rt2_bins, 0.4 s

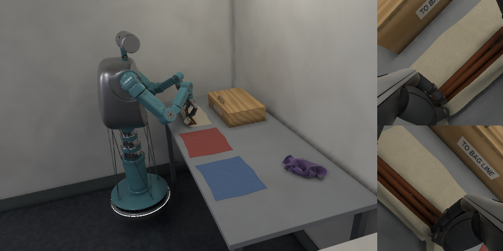R 423 -90 60, -51 -1 -86, 86 2 -51, 0, tips 15 45 122, 22 54 125, 6 53 125. L 419 110 59, -51 0 -86, -86 -1 51, 0, tips 15 -43 123, 22 -54 125, 2 -51 124. Base. Camera -16 -2028 963, 20 87 -44, 96 -26 -8

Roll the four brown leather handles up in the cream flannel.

0 143 128 127 128 153 128 255 128 128 128 128 128 128 128 128 128 143 128 127 127 152 128 255 128 128 128 128 128 128 128 128 128 128 128 128
